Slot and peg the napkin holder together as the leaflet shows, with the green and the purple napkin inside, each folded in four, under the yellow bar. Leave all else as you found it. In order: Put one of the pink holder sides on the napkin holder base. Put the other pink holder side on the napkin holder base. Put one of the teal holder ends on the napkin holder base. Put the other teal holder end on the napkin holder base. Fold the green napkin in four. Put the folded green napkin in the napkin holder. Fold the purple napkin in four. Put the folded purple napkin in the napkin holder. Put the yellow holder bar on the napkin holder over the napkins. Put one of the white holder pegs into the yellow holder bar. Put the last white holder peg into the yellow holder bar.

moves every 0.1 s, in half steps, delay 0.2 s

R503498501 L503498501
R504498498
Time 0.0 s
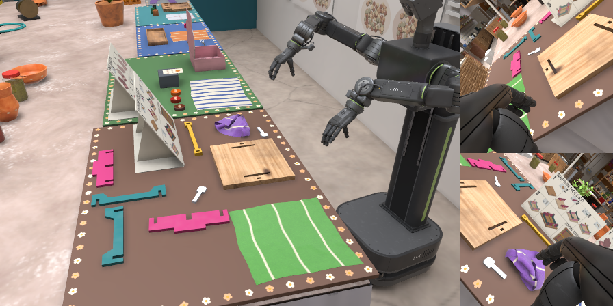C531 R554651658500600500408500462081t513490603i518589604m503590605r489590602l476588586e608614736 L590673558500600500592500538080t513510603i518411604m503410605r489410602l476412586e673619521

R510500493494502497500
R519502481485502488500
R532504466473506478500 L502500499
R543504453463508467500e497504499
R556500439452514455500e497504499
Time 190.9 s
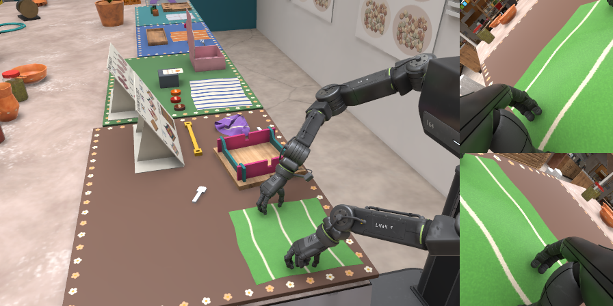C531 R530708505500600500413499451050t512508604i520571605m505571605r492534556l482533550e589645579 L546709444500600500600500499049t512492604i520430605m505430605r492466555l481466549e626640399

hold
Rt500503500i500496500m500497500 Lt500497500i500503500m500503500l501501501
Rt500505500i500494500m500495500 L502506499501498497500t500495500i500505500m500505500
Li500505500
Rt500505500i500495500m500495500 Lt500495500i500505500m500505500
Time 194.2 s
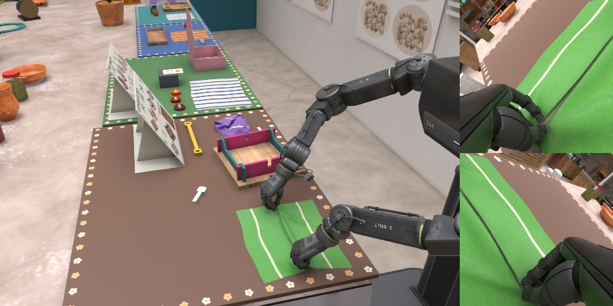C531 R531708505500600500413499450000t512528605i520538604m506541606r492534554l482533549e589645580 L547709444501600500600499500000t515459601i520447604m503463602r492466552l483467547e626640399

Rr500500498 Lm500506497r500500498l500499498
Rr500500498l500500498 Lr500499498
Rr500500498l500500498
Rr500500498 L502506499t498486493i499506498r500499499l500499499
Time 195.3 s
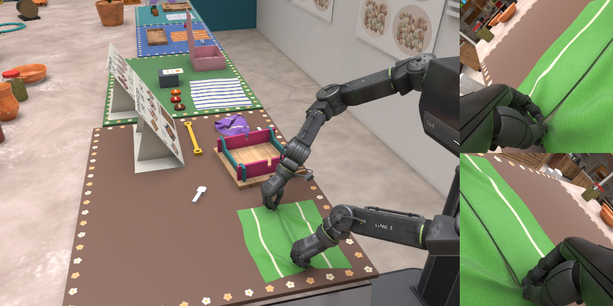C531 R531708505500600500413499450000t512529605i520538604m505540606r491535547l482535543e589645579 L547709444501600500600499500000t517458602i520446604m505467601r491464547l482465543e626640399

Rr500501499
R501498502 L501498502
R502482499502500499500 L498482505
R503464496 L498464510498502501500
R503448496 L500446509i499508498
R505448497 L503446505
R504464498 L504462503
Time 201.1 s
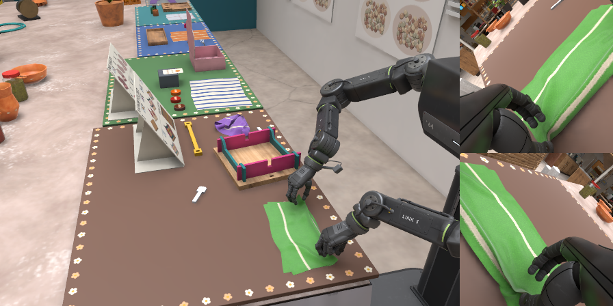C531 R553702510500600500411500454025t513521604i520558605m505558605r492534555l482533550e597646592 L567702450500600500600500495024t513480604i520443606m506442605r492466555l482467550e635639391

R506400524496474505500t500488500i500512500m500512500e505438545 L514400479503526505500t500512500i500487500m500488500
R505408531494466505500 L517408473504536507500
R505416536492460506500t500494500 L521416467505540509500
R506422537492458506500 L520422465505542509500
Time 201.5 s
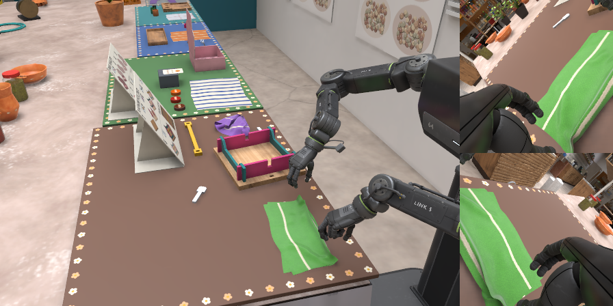C531 R554683513498600498418497442046t513510604i520569605m505569605r492534555l482533550e597634600 L569683447497600501598503482046t513490604i520431606m506431605r492466555l482467550e640629384

R504424538490458507500t500499500 L520424465506542511500
R503424537492458506500 L520424465506542511500
R503424537492458506500 L520424465505542509500
R503426537492458506500 L520426465505542509500
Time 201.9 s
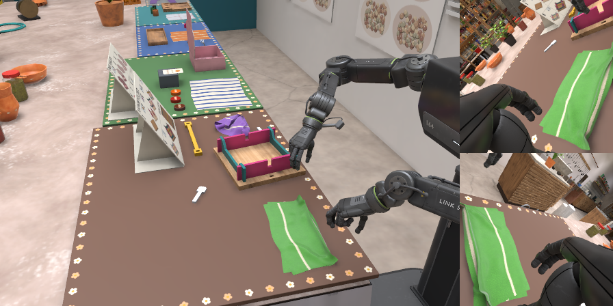C531 R555670520495600492436490424050t513508604i520570605m505571605r492534555l482533550e603625610 L572670441492600505590509458049t513492604i520429606m506430605r492466555l482467550e651620378

R505430536492460506500 L519430467505540509500
R505440531491466505500 L517440471505534509500
R503454523493474504500 L511452478504526507500
R501472515496484502500 L507472487502516504500
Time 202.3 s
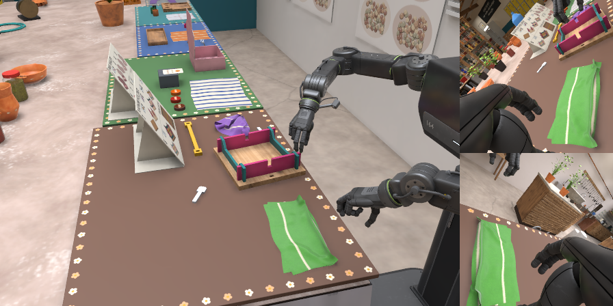C531 R555658525493599486456485412050t513508604i520570605m505571605r492534555l482533550e608620615 L575658436488599509577515438049t513492604i520429606m506430605r492466555l482467550e659615375

hold
hold
L502498499
hold
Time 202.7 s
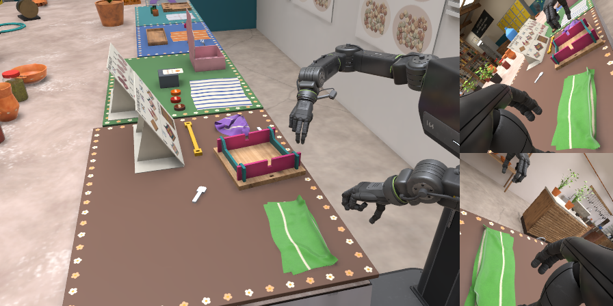C531 R555654527494599484462483409050t513508604i520570605m505571605r492534555l482533550e609619616 L576654434487599511572517433049t513492604i520429606m506430605r492466555l482467550e661615375

R501502497 L502500504500502500500
R494514480502496499500 L496514518499506498500e476500506
R483530459504490500500 L486530539496514497500e455502510
R472548433506482499500e436530443 L476550562494522497500
R466562416508478498500e424534422 L468562577493526495500
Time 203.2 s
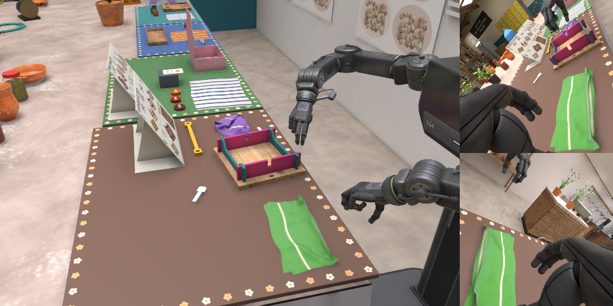C531 R554656524494599485465484408050t513508604i520570605m505571605r492534555l482533550e606620613 L575656437489599511570516431049t513492604i520429606m506430605r492466555l482467550e658615375

R463568407509474500500 L466570587493530495500
R461570403509474500500 L467572592493532495500
R463570402509474500500 L467572594491532496500
R463570402509474500500 L467572594491532496500
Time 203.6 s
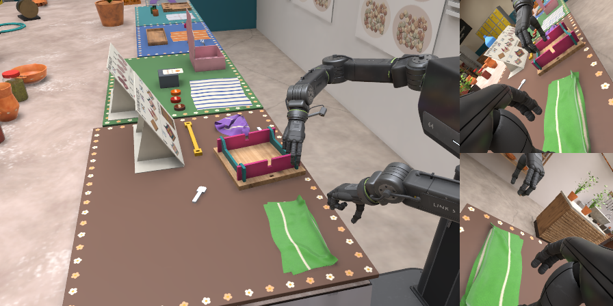C531 R547668509498599490478489403050t513508604i520570605m505571605r492534555l482533550e593626599 L569668451494599508557510419049t513492604i520429606m506430605r492466555l482467550e641618382

R463570402510474502500 L467572594492532497500
R463570402510474502500 L467574594494532497500
R464572404510476502500 L468574591494532497500
R465574410507478501500 L472576585492528497500
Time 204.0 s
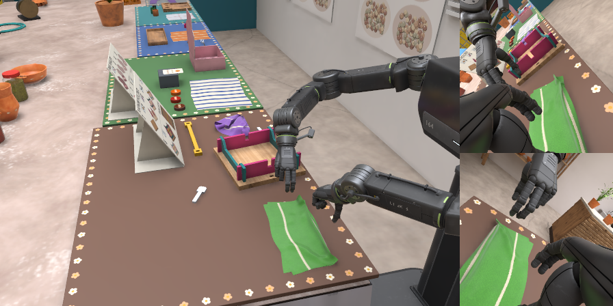C531 R540681492500600495494495400050t513508604i520570605m505571605r492534555l482533550e583633577 L562681467498600504541504409049t513492604i520429606m506430605r492466555l482467550e625626394

R473574426505482502500 L479574567495522498500
R481572447505486502500 L485570549496516500500
R491566469504492503500 L493564526
R497558486 L500556513498504501500e491528530
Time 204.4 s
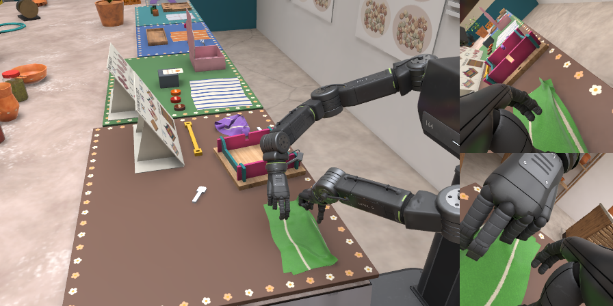C531 R535692480501600499505499400050t513508604i520570605m505571605r492534555l482533550e581637560 L558693478501600501528500404049t513492604i520429606m506430605r492466555l482467550e617632405

R501538497 L502538504e497516515
hold
hold
hold
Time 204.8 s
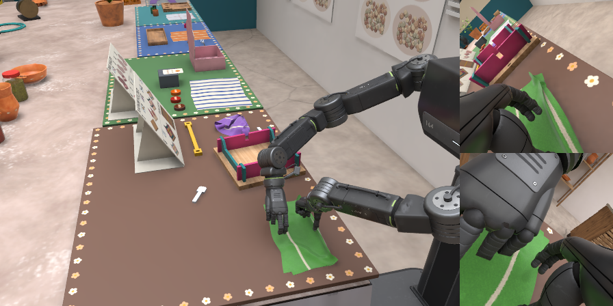C531 R534702477501600500508500400050t513508604i520570605m505571605r492534555l482533550e582642550 L557702481501600500525499403049t513492604i520429606m506430605r492466555l482467550e615637411

hold
R503516501 L503516501
R503532501 L503532501
R503540501 L503540501
R503536501 L503536501
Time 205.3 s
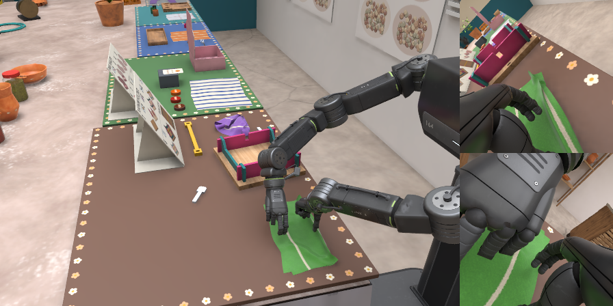C531 R534702477500600500508500400050t513508604i520570605m505571605r492534555l482533550e582642549 L557703480500600500525499403049t513492604i520429606m506430605r492466555l482467550e615637411

R504522503 L504522498
L504510500
hold
R501506502
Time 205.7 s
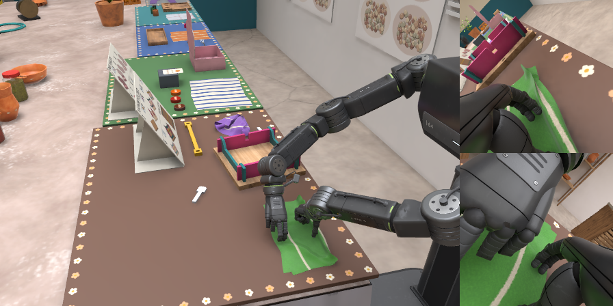C531 R534708477500600500508500400050t512508604i520570605m505570605r492534555l482533550e584645546 L557708481500600500525500403049t513492604i520429606m505430605r492466555l482467550e615641413

hold
hold
Ri500500501
R502506504500500500500m501501502 Li500501500m500499501
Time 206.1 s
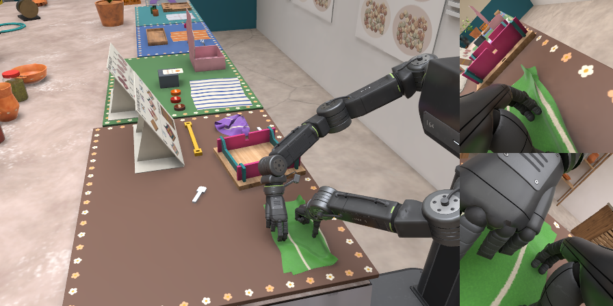C531 R534708477500600500508500400050t512508604i520570605m505570604r492534555l482533550e584645546 L558708481500600500525500403050t512492604i520429606m505430605r492466555l482467550e615641413

R502504504 L502506499500500500500
hold
Rt501504501i500498500m500498501 Lt500497500i500503499m500502500
Rt500506500i500496500m500495500 Lt500494500i500505500m500505500
Rt500505500 Li500505500
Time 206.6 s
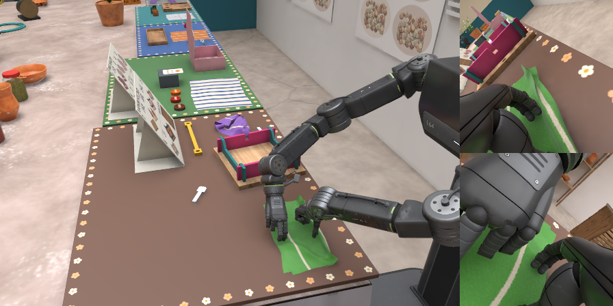C531 R534708477500600499508499400050t512508604i520570606m505570605r492534555l482533550e584645546 L558708481500600501525501403049t512492604i520430605m505430605r492466555l482467550e615641413

R503504501i500495500m500495500 L502504499i500505500
Rt500505500i500495500m500495500 Li500505500m500505500
Ri500494500m500495500 Lt501495500i500505500
R502504504t500504500i500494500m500495500 Li500505500m500505500
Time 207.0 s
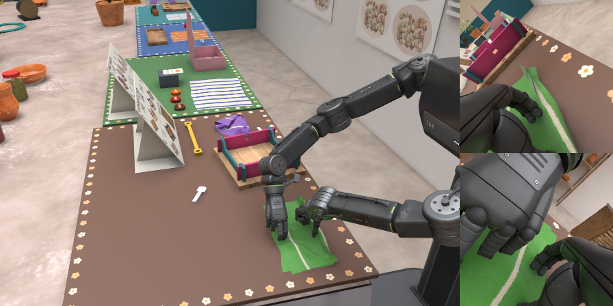C531 R534708477500600499508499400042t512512605i520566606m505566605r492534555l482533550e584645546 L558708481500600500525500403042t512490604i520435605m505434605r492466555l482467550e615641413

R502504504500500500500t500504500i500493500m500495500 L502506499t500495500i500505500m500504500
Rt500505500i500493500m500495500 Lt500495500i500505500m500504500
Rt500505500i500493499m500495500 Li500505500m500504500
Rt500505500i500492499m500495500 Lt500495500i500505500m500504500
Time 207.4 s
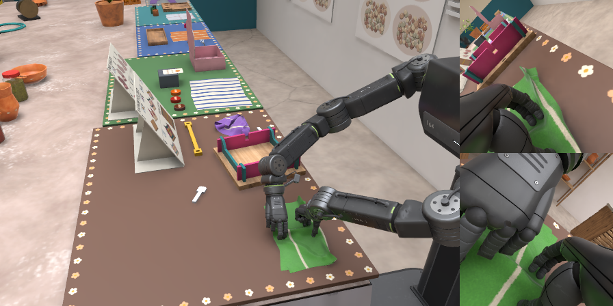C531 R534708477500600499508499400033t512515605i520560606m505560605r492534555l482533550e584645546 L558708481500600500525500403035t512488604i520439605m505439605r492466555l482467550e615641413

Rt500506500i500493500m500495500 L502504499t501495500i500505500m500504500
R501502502i500495500m500495500 Lt501495500i500506500m500504500
Rt500506500i499495500m500495500 L502506499t501494500i500506500m500504500
R503504501t500507499i499493499m500495500 Lt500494500i500506500m500504500
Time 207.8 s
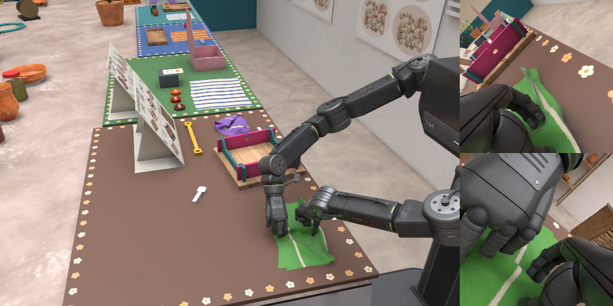C531 R534708477500600500508500400023t513518605i520553606m505554605r492534555l482533550e584645547 L558708481500600500525500403028t512484605i520443606m505444605r492466555l482467550e615641413

Rt500508499i500494500m500495500 Lt500494500i500507499m500504500
Ri500495500m500495500 Lt500494500i500508499m500505500
Rt500506500i500495500m500495500 Lt500494499i500507499m500505500
Rt499505500i500494499m500495500 L502504499t500494500i499505500m500505500
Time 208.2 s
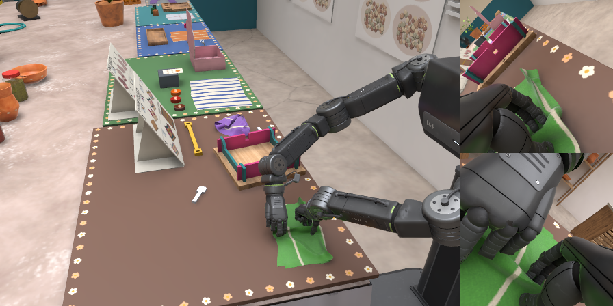C531 R534708477500600500508500400013t513523605i520547606m505549605r492534555l482533550e584645547 L557708481500600501525501403019t512480605i520448606m505448605r492466555l482467550e615641413

Rt499505500i500494499m500495500 Lt500494500i499505500m500505500
Rt499506500i500495499m500495500 Lt500494500i500505500m500505500
Rt500507500m500495500 Lt500492500i500506500m500505500
Rt500507498i499497499m500498499 L502506499t500491499i500506499m500505500
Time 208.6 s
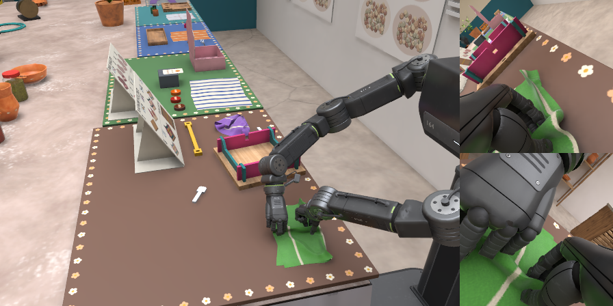C531 R534708477500600500508500400004t513526605i521542605m505543605r492534555l482533550e584645547 L558708480500600500525500403010t512477605i520454606m505454605r492466555l482467550e615641413

R501504502t501517495i497492497m499493497r500500498l500500498 Lt500496499i500505499m500505500
Rt502525490i495488495m498489494l501500498 Lt501491498i499502499m500502499
Rt502527489i494487494m498488493r500500497 L503506501t502482495i498506498m499506496r500500498l500500499
Rl501500498 Lt503474491i496509496m499510494l501500498
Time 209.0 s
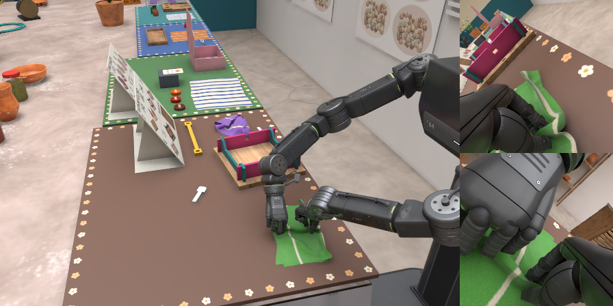C531 R534708477500600500508500400000t513528605i521540605m506540605r492534554l482533549e584645547 L557708481500600500525500403003t512475605i521460605m505458606r492466555l482467550e615641413

Rr500500498 L503504501t503472489i496510496m499511494r500500497
Ri494489495r500500498l500500498 Ll501500498
Rr500500498l500500498 Li499511495r500500498l501500498
Rr500500498 Lr500500498
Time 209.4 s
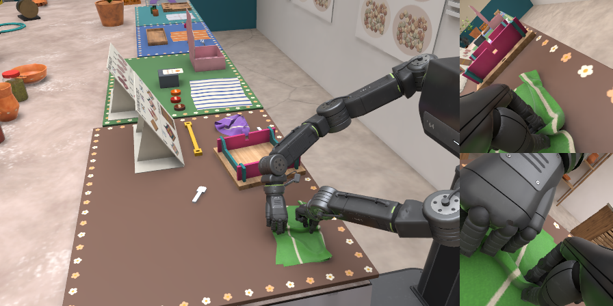C531 R534708477500600500508500400000t513528605i522539605m506540605r492534552l483533547e584645547 L558708480500600500525500403000t511472605i516460605m504459605r492466553l483467548e615641413

Rr500500498l500501498 Lr500500498l500500498
Rr500500498 Lr500500498l500500498
Rr500501498 Lr500500498
R500500500l500501499 L500502500r500500498l500499498
R502486499 L497486499r500499498
R504468498r499501499l500501499 L497468499
R504452498500500500500i494490495 L498452501l500499499
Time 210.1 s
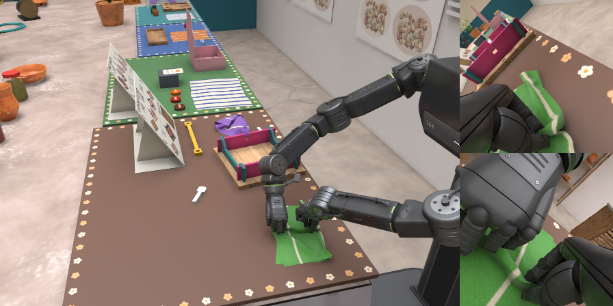C531 R534708477500600500508500400000t513528605i522539605m506540605r492534548l482534544e584645547 L558708481500600500525500403000t511472605i515460604m505459605r492466549l482467545e615641413

R506446499 L503446501r499499499
R507460501r500501499 L504460503
Ll500499499
Lr500499499
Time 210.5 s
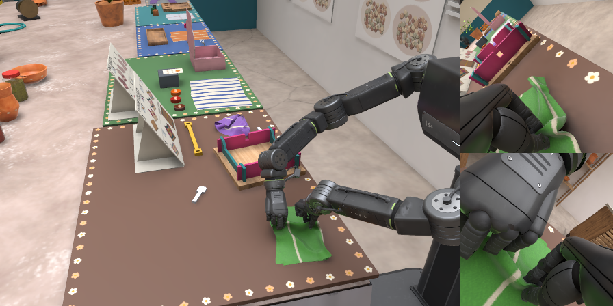C531 R534701477500600500508500400000t513528605i521538604m506540605r491535547l482535543e582642551 L557701481500600500525500403000t511472605i515460604m505460605r492465547l482466543e615637411

hold
hold
R503498501
hold
